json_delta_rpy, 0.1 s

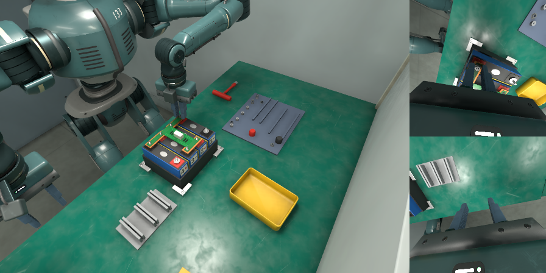R 400 -372 992, 0 0 -100, 8 -100 0, 46. L 347 50 926, 0 0 -100, 96 28 0, 16. Base. Camera 791 -312 1425, -47 49 -73, 76 65 -4

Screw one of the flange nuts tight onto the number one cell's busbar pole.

{"left": {"rotation": {"roll": 0.0, "pitch": -0.1, "yaw": 12.6}}}
